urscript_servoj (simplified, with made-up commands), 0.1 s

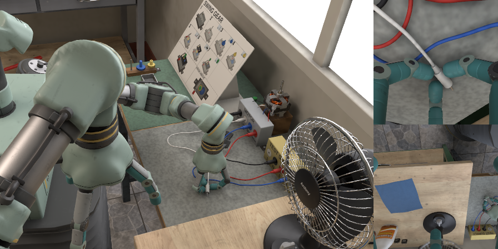R joints 167 54 -115 109 -97 149 106, 258 -302 396, -1 0 -100, 34 94 0, 142, tips 0 -82 147, 71 41 147, -71 41 147. L joints 66 18 -60 93 122 -136 -76, 510 58 1, -2 -10 -99, 98 -22 0, 15, tips 0 18 133, 10 -6 133, -15 -9 133. Torso joints 302. Camera 314 -678 881, 13 75 -65, 99 -11 7
right: servoj([2.9183, 0.9437, -2.0147, 1.9078, -1.6918, 2.6065, 1.8415])
right: rq_move(0)
right: set_thumb([0.000, -0.082, 0.147])
right: set_index([0.071, 0.041, 0.147])
right: set_middle([-0.071, 0.041, 0.147])
left: servoj([1.1592, 0.3181, -1.0438, 1.6182, 2.1324, -2.3823, -1.3232])
left: rq_move(228)
left: set_thumb([0.000, 0.018, 0.133])
left: set_index([0.010, -0.006, 0.133])
left: set_middle([-0.015, -0.009, 0.133])
set_torso([0.302])

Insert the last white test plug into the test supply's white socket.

left: rq_move(230)
left: set_thumb([0.000, 0.018, 0.132])
left: set_index([0.009, -0.006, 0.133])
left: set_middle([-0.016, -0.009, 0.133])
